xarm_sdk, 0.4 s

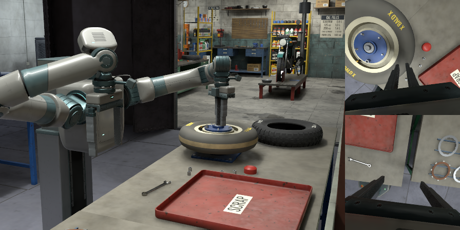R 392 -447 1011, 0 0 -100, 0 -100 0, 128. L 534 256 953, 0 -1 -100, 83 -55 1, 22. Base. Camera 1064 -1474 1354, -40 90 -20, 91 40 0
right.set_servo_cartesian([392.2, -447.0, 1010.8, -179.9, 0.1, 0.1])
right.set_gripper_position(850)
left.set_servo_cartesian([533.6, 256.2, 952.6, 179.6, 0.2, 56.5])
left.set_gripper_position(147)
base.move(0.0, 0.0, 0.0)

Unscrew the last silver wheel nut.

right.set_servo_cartesian([392.0, -446.9, 1010.8, -180.0, 0.1, 0.0])
left.set_servo_cartesian([479.6, 312.5, 952.1, 180.1, -0.1, 36.0])
base.move(-0.1, 0.1, 0.0)
